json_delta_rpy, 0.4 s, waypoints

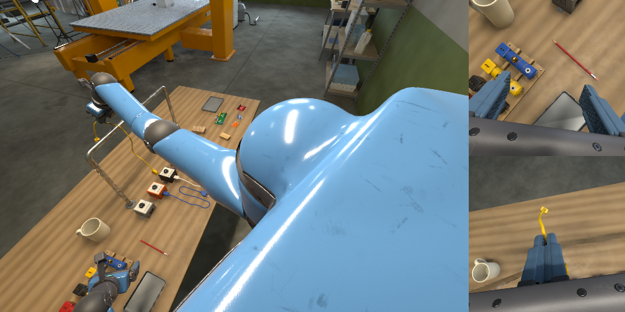R 870 -306 433, 59 14 -79, 23 -97 0, 4. L 470 33 185, 51 -29 -81, -71 -68 -20, 94. Camera 71 -66 928, 34 -55 -76, -85 -52 0

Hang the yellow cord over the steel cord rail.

{"right": {"position": {"x": 0.3, "y": 0.0, "z": -0.5}, "rotation": {"roll": 0.0, "pitch": -0.1, "yaw": 0.0}, "grip": 0.25}, "left": {"position": {"x": -0.1, "y": 0.0, "z": 0.0}, "rotation": {"roll": 0.0, "pitch": 0.0, "yaw": -0.1}}}
